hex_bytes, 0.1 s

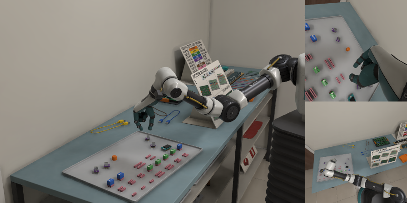R -30 568 1381, 12 99 4, -98 11 16, 9, tips 15 29 124, 15 64 126, 6 44 74, -10 40 66, -22 39 59. Base. Camera 722, 0 31 95, 100 0 0

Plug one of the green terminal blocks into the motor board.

83A7A28AC7D88268E0E61800800800800800800800800800800800800800800800800800800
